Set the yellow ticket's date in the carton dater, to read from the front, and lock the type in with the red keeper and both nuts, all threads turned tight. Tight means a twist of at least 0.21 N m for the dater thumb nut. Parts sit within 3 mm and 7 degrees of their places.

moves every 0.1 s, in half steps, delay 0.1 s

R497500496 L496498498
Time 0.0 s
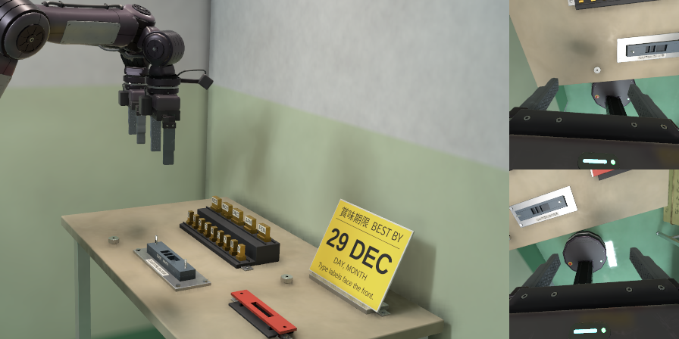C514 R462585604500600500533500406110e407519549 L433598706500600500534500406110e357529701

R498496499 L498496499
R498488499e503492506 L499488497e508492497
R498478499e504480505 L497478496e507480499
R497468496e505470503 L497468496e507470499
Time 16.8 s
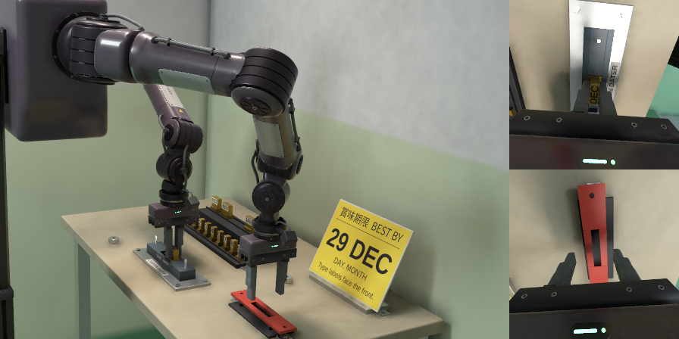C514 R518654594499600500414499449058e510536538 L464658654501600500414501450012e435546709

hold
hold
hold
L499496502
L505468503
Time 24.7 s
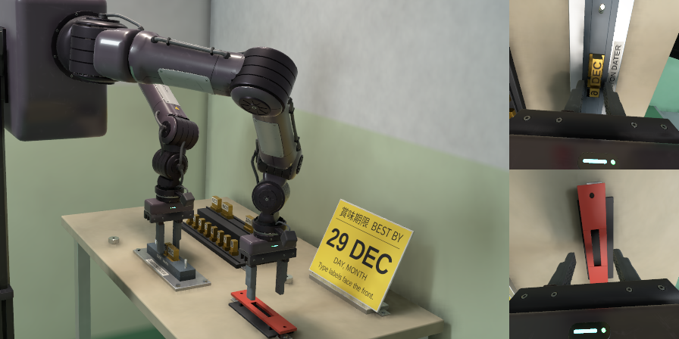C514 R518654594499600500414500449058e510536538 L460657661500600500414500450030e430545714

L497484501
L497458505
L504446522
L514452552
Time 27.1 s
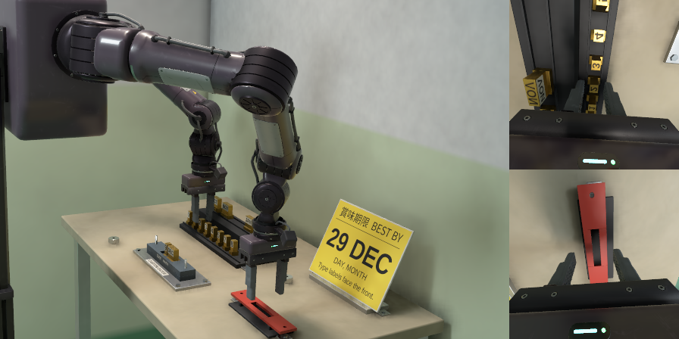C514 R518654594499600500414499449058e510536538 L476656717500600499413500450030e419537724

L498508499
hold
L497498501500500500470
hold
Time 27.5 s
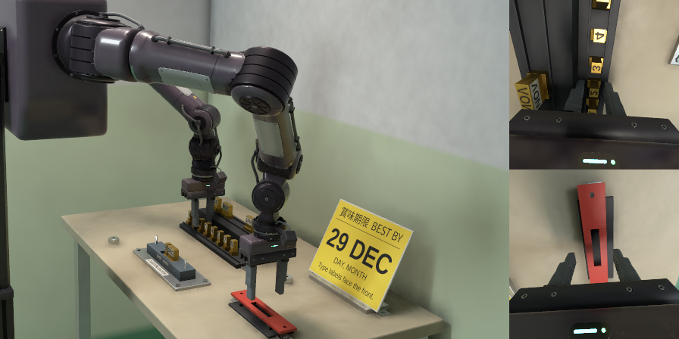C514 R518654594500600500414500449058e510536538 L476658717500600500413500450030e419539723

hold
hold
hold
hold
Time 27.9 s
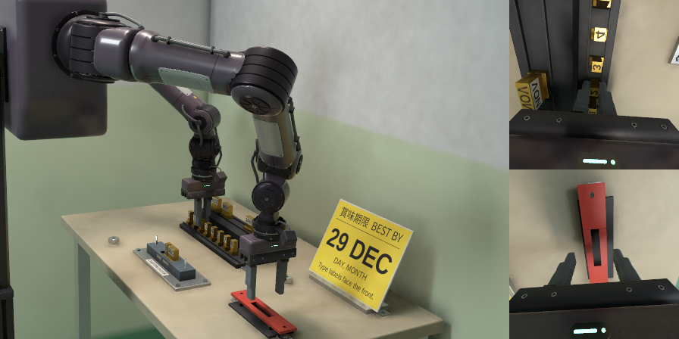C514 R518654594500600500414499449058e510536538 L476658717500600500413500450012e419539723

L497496496
L495480493
L492462485
L480460451
L470468419e495480504
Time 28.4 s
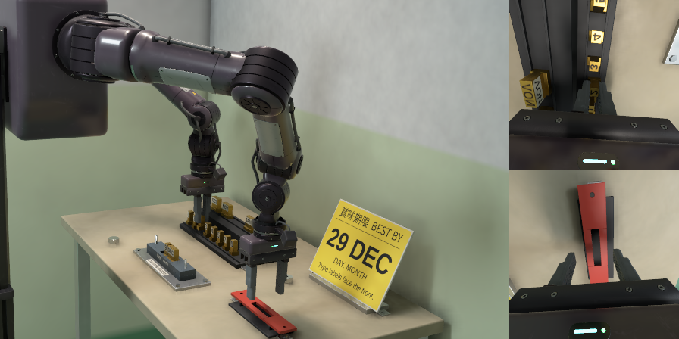C514 R518654594499600500414499449058e510536538 L476655715500600500414500450012e418537724

L463478402
L463484398
L463490398
L464490400
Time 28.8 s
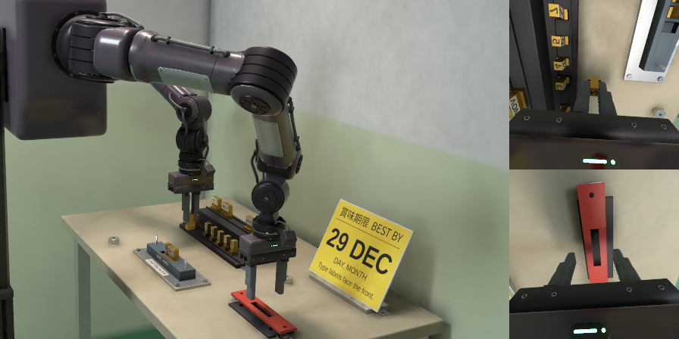C514 R518654594500600500414500450058e510536538 L469649696500600500414500450012e417535725

L462490399e530510482
L464490400e537508476
L469496416
L475504435
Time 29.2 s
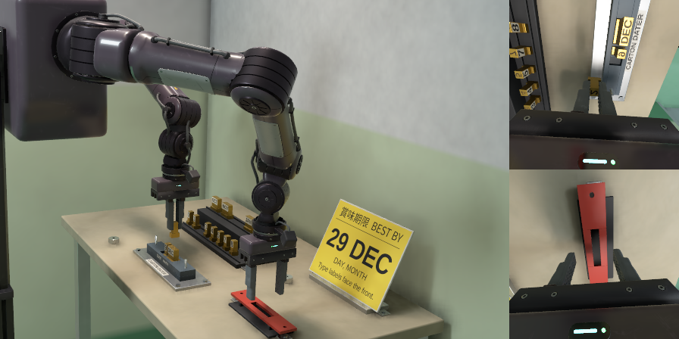C514 R518654594499600500414499449058e510536538 L461647673500600500414500450012e422537722

L484510462
L493510487
L497508501
L498508504
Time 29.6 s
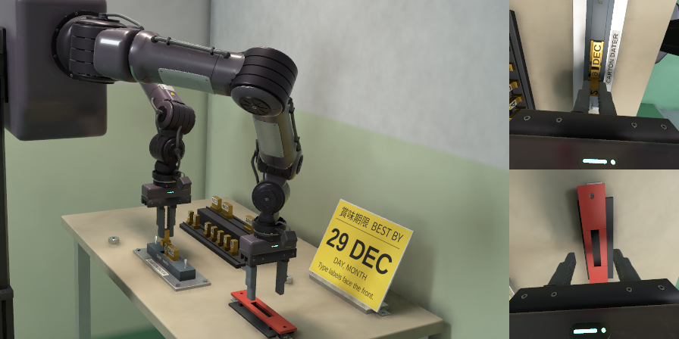C514 R518654594499600500414499449058e510536538 L458649664500600500414500450012e426540719

L497506501
L496506500
L497504501
L497504501
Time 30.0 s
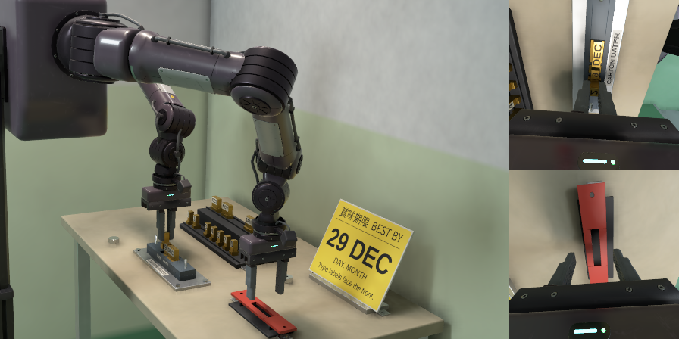C514 R518654594499600500414499449058e510536538 L458651664500600499414500450012e426541719

hold
hold
L498498499
hold
hold
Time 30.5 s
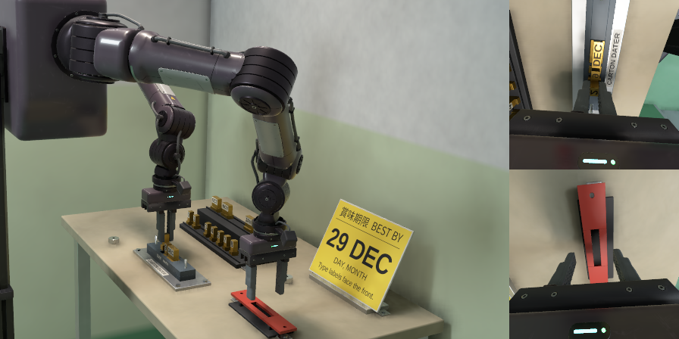C514 R518654594499600500414500449058e510536538 L458652664500600499413500450012e426541718

hold
L497500501
L496504503
L496510503
L497510501500498500500
L498510499
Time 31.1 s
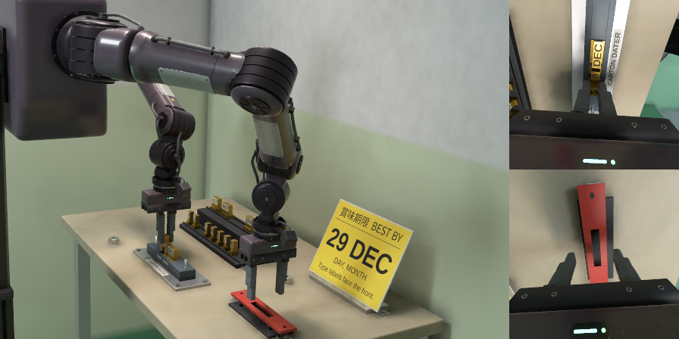C514 R518654594499600500414500449058e510536538 L458653665500600500413500450012e426542718

L498510499
L498508499
L496508498
L496508498
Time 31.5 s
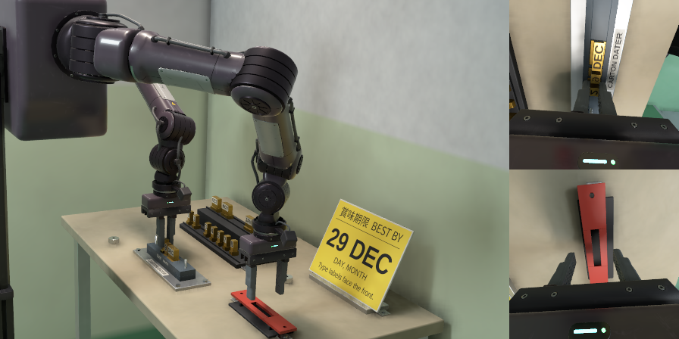C514 R518654594499600500414499449058e510536538 L458655664500600500414500449012e426544718

L496506498
hold
L496500498500500500500
hold
R497504501
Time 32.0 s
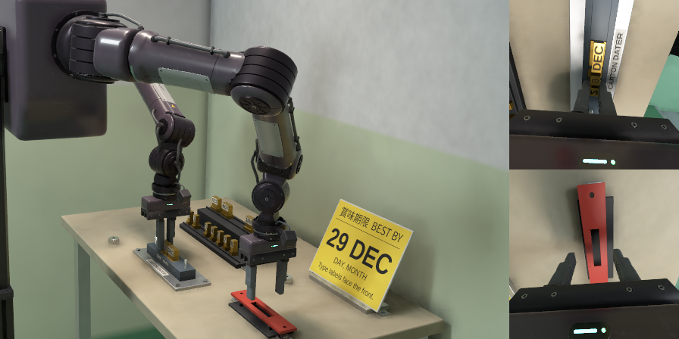C514 R518654594500600500414500449058e510536538 L458657664500600500414500449012e426545717

R493522501
R491538500e501528512
R494538499501502498500e497534505
R496530498e498528508
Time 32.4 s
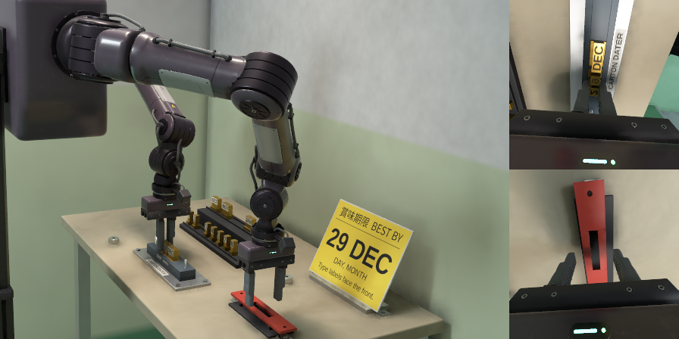C514 R517659594499600500414499450058e510539539 L458657664500600500414500449012e426545717

R498514499e500514509
Re501504507
hold
R497498501500500500460 L496500498500500500518
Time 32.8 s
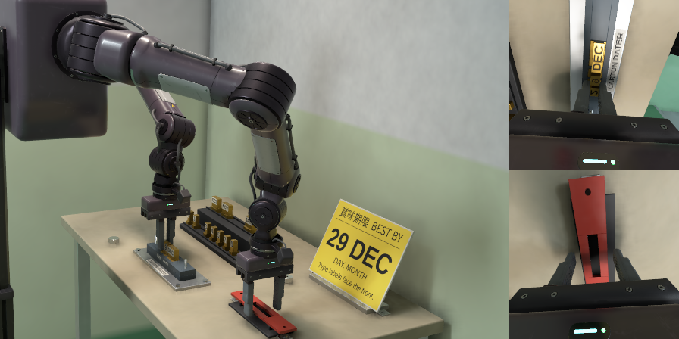C514 R517663594500600500413500450058e510542540 L458656664500600500414500449012e426545717

R497498501500500500460
R498498499500500500460
hold
R498498499500500500460
